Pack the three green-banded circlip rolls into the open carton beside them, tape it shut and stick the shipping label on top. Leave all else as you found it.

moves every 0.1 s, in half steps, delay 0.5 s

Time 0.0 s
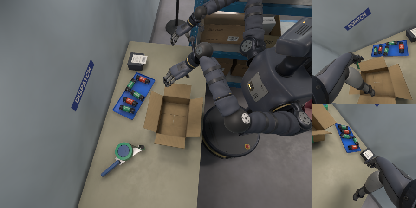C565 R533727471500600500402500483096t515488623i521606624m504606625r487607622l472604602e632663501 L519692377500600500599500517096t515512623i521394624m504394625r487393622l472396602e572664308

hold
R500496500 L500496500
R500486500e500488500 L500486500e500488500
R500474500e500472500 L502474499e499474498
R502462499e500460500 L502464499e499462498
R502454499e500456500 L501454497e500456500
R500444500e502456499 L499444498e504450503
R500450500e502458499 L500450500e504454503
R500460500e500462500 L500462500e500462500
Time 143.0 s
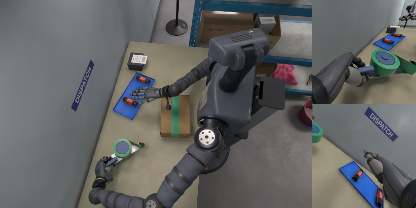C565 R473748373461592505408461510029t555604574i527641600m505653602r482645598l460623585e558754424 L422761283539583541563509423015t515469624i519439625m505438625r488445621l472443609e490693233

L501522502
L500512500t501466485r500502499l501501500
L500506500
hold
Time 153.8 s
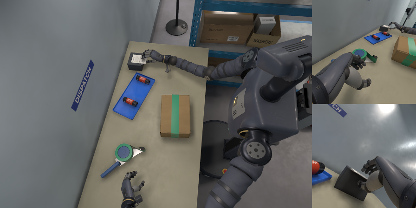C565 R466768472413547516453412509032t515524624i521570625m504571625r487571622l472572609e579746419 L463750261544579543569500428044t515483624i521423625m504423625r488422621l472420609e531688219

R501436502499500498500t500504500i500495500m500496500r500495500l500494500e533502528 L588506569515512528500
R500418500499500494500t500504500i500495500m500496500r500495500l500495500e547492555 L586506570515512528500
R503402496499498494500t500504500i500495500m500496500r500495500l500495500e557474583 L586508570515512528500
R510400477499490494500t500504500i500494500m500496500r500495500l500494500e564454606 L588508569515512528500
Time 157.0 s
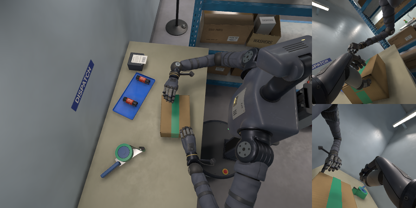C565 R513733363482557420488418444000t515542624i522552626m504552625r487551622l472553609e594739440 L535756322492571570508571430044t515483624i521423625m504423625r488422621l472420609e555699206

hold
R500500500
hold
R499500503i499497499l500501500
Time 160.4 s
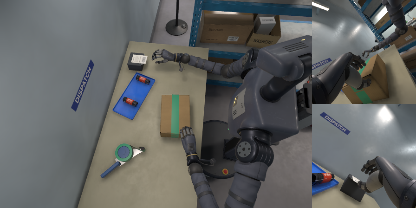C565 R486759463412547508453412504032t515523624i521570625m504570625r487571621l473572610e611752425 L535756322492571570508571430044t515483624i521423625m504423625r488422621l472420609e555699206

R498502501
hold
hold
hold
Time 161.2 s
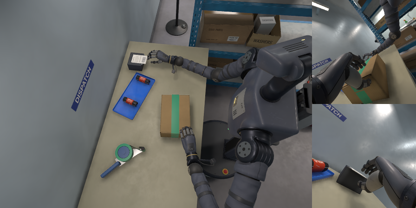C565 R477768470413547516454412509032t515523624i521570625m504570625r487571621l473572610e593752418 L535756322492571570508571430044t515483624i521423625m504423625r488422621l472420609e555699206

R467500506
R476500506
R486500503
R494498501
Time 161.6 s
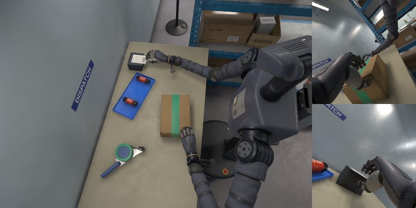C565 R473768471413547516454412509032t515523624i521570625m504570625r487571621l473572610e590751419 L535756322492571570508571430044t515483624i521423625m504423625r488422621l472420609e555699206

hold
hold
R500500500
hold
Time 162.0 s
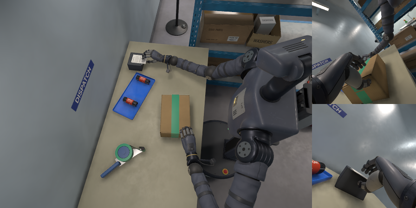C565 R467768472413547516454412509032t515523624i521570625m504570625r487571621l473572610e581747420 L535756322492571570508571430044t515483624i521423625m504423625r488422621l472420609e555699206

Rt500504500i500497500m500496500r500496500l500497500
Rt500505500i500496500m500495500r500495500l500496500
Rt500505500i500496500m500495500r500495500l500495500
Rt500504500i500496500m500495500r500495500l500495500
Rt500504500i500496500m500495500r500495500l500494500
Rt500504500i500496500m500495500r500495500l500494500
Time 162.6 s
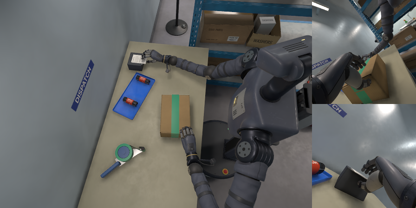C565 R466768472413547516454412509032t515523624i521570625m504570625r487571621l473572610e580746420 L535756322492571570508571430044t515483624i521423625m504423625r488422621l472420609e555699206

Rt500504500i500496500m500495500r500495500l500494500
Rt500504500i500496500m500495500r500495500l500494500
Rt500504500i500495500m500495500r500495500l500494500
Rt500504500i500495500m500495500r500495500l500494500
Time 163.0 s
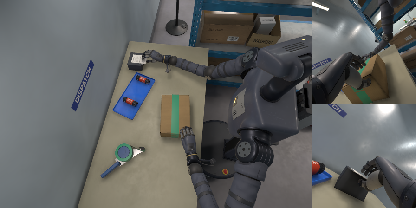C565 R466768472413547516454412509020t515529624i521565625m504563625r487564622l472566610e580746420 L535756322492571570508571430044t515483624i521423625m504423625r488422621l472420609e555699206

Rt500504500i500495500m500499500r500495500
Rt500504500i500495500m500500499r500496500
Rt500504500i500495500
Rt500507498i499496499m500496499l500498500
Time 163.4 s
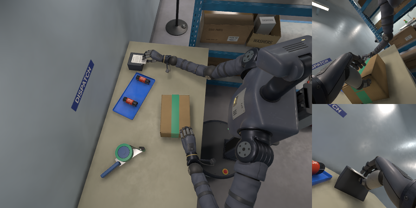C565 R466768472413547516454412509009t515534624i521560625m504557625r487558622l472558610e580746420 L535756322492571570508571430044t515483624i521423625m504423625r488422621l472420609e555699206

Rt502521491i499489494m500492497r501496498
Rt504532482i498482490m501489495r501493497
Rt505533481i498480489m501489494
Ri496480490m501488494r501492497l501499500
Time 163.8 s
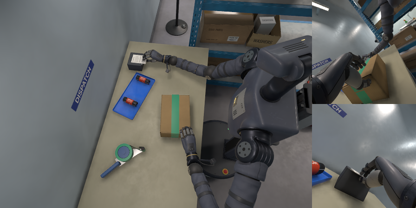C565 R466767472413547516454412509003t515538625i521555626m504556625r487553622l472553610e580746420 L535756322492571570508571430044t515483624i521423625m504423625r488422621l472420609e555699206

hold
Rt504531483
Rr502492496
R503504501
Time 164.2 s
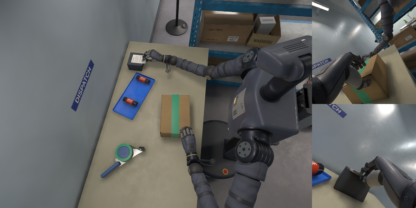C565 R466767472413546516454411509000t516542623i526553625m504554625r487553622l472551610e580746420 L535756322492571570508571430044t515483624i521423625m504423625r488422621l472420609e555699206

R503490501e514502509
R503472501e523504513
R504452503499500498500
R503436501498500496500t505529484i499479490r501496498
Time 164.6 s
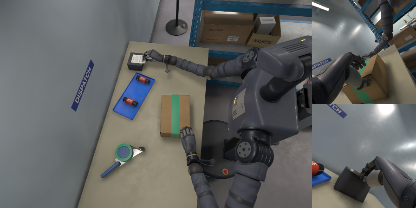C565 R466767472413546516454411508000t515543623i520553625m504554625r487552622l473551610e580746420 L535756322492571570508571430044t515483624i521423625m504423625r488422621l472420609e555699206

R500414500499500494500t505528484r500500501
R500400496499498494500
R509402477499490494500
R521420453499480494500
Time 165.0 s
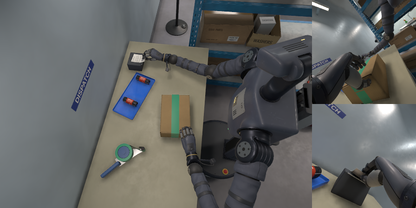C565 R466763472413547516454412509000t515544622i520554625m504553625r488548620l473551610e583746422 L535756322492571570508571430044t515483624i521423625m504423625r488422621l472420609e555699206

R532452432500470496500i498478489m501488494r500499499e559448575
R539480419499464498500
R539492414499462498500
R536496414500462500500
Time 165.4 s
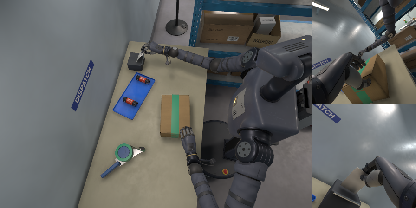C565 R466744471415551515450414508000t515545622i522554625m504553625r488546620l473551610e591744432 L535756322492571570508571430044t515483624i521423625m504423625r488422621l472420609e555699206

R538496413500462500500
R539498414500462500500e520494508
R537496415500462500500t505527485m502488493
R537496415502462499500
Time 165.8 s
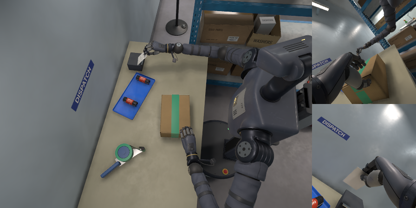C565 R474735455416554496446416497000t515545622i520554625m503553625r488546619l473551610e604734448 L535756322492571570508571430044t515483624i521423625m504423625r488422621l472420609e555699206

R536496414502462499500
R536498414499462498500
R536498414499462498500
R534496414500462500500e488494504
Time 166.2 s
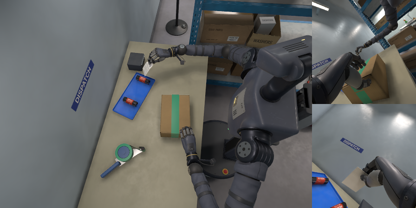C565 R482734435420554473449416481000t515545622i520554625m503553625r488545619l473551610e610733450 L535756322492571570508571430044t515483624i521423625m504423625r488422621l472420609e555699206

R534496414500464500500
R536496414502464499500
R535498412502462499500
R535498412501462497500t504526486
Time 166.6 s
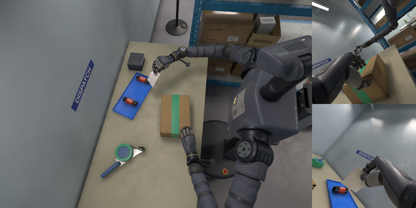C565 R491734415432555452455417467000t515545622i520554625m506553625r488545619l473551610e611732451 L535756322492571570508571430044t515483624i521423625m504423625r488422621l472420609e555699206

R533496413499462498500e464502492
R533496413500462500500
R535496412502464499500
R535498412502464499500
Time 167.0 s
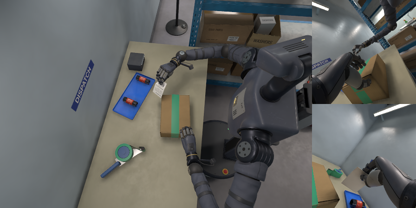C565 R499733396448556436466417455000t515545622i520554625m506553625r488545619l473551610e608732451 L535756322492571570508571430044t515483624i521423625m504423625r488422621l472420609e555699206

R533500413500464500500
R530504419499466498500e450508474
R524510438501474497500i499478488m499487492
R516516458502482499500
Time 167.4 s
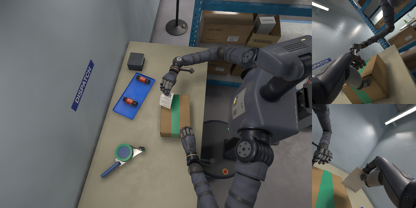C565 R508733375468557424479418447000t515545622i520554625m506553625r488545619l473551610e601733449 L535756322492571570508571430044t515483624i521423625m504423625r488422621l472420609e555699206

R509514477500490500500
R504506491i498479489m503489494
hold
hold
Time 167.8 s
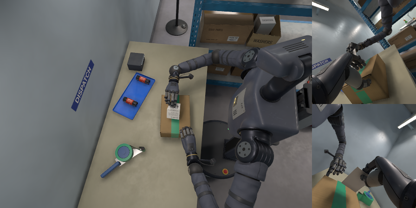C565 R516733357490557419493418443000t515545622i520554625m505553625r488545619l473551610e591735443 L535757322492571570508571430044t515483624i521423625m504423625r488422621l472420609e555699206

Ri499478489
hold
R501502502 L500502500
R500514509504498500500t504525486i498478488 L500514500
